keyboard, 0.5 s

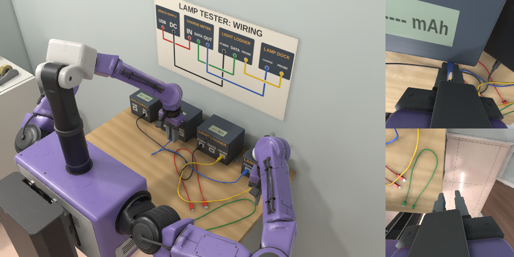R 210 947 770, 0 100 1, 93 0 -37, 26. L -79 1051 1176, 0 100 1, 78 0 -62, 15. Base. Camera 1104, 0 65 76, 100 0 0

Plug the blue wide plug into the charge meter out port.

L> d3 f2 w4 x7
